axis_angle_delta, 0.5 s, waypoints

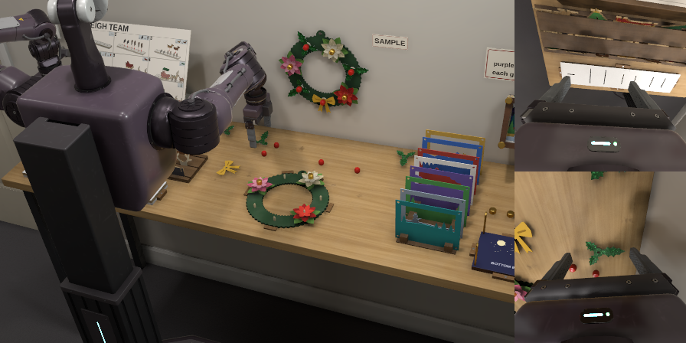R 630 -92 33, 0 0 -100, 100 1 0, 110. L 373 425 208, 0 0 -100, 0 -100 0, 110. Base. Camera -967 -913 1242, 70 38 -60, 39 -91 -11

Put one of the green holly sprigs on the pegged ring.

right position: -0.1 -0.4 -1.8; rotation: -0.14 -0.41 0.90 0.4
left position: 0.0 -0.1 0.0; rotation: 0.67 -0.73 -0.14 0.1
base: 0.0 0.0 0.0
